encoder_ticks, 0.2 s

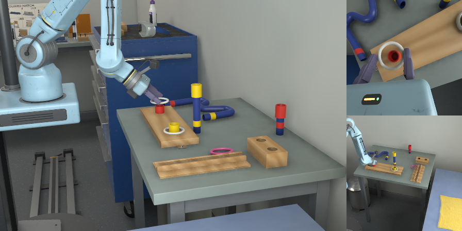R joints 29 38 -21 139 -23 -60 -147, 429 -282 71, 71 -21 -67, -29 -96 0, 61. Torso joints 504. Base. Camera 141 -1644 461, 23 92 -30, 97 -25 -3
2379,2483,1814,3631,1783,1367,379,61,504,0,0,2048

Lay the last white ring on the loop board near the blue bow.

2378,2506,1817,3631,1807,1345,370,58,504,0,0,2048
